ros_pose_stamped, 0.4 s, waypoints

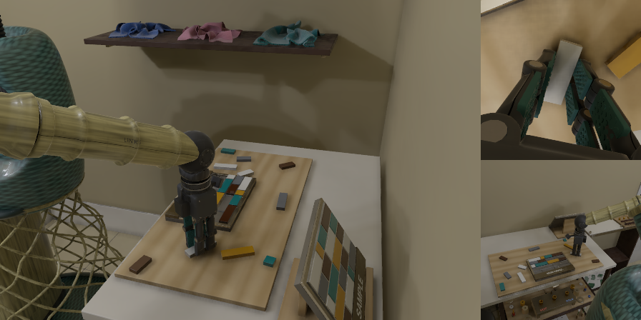R 641 -288 37, -1 0 -100, 72 -70 -1, 24. Base. Camera 835 -987 617, -12 88 -46, 99 13 -2
pose: {position: {x: 0.6409, y: -0.2877, z: 0.0370}, orientation: {x: -0.921, y: -0.390, z: 0.002, w: 0.002}}
gripper: {position: 0.0241}
base: {forward: 0.0000, left: 0.0000, turn_left: 0.000}

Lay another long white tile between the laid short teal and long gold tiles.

pose: {position: {x: 0.6413, y: -0.2883, z: 0.0485}, orientation: {x: -0.921, y: -0.390, z: 0.002, w: 0.002}}
gripper: {position: 0.0176}
